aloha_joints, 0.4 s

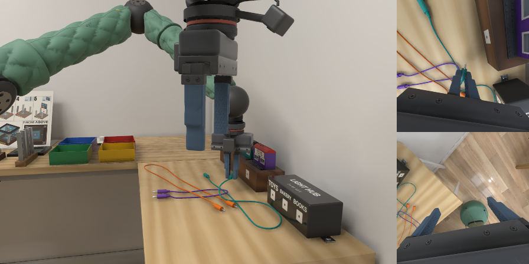R joints 101 24 -86 98 -79 97 -104, 739 48 258, 0 0 -100, 0 -100 0, 110. L joints -35 126 12 111 108 -56 120, 676 509 58, 0 4 -100, 100 -2 0, 11. Torso joints 554. Base. Camera 847 -340 325, -30 94 -17, 95 31 0
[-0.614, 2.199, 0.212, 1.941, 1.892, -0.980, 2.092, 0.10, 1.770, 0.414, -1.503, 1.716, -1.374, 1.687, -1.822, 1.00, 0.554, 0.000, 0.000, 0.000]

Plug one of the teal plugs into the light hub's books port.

[-0.805, 2.336, 0.444, 1.889, 1.930, -0.970, 1.706, 0.00, 1.771, 0.413, -1.502, 1.717, -1.374, 1.687, -1.820, 1.00, 0.554, 0.000, 0.000, 0.000]
